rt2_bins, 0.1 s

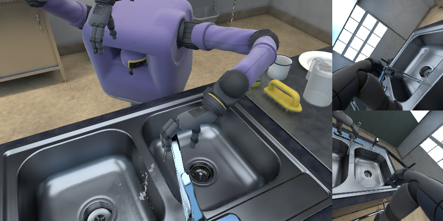R 412 42 636, 0 0 -100, 100 0 0, 83, tips 17 -11 104, 26 92 107, 7 92 107. L 647 373 522, 39 -8 -92, -62 71 -33, 61, tips 17 -2 106, 26 -79 107, 7 -79 107. Camera 1068 488 1027, -70 -26 -67, -34 94 0

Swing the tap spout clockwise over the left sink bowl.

0 128 128 128 128 128 128 0 128 128 128 128 128 128 128 128 128 124 136 128 128 127 121 71 128 128 128 128 128 128 128 128 128
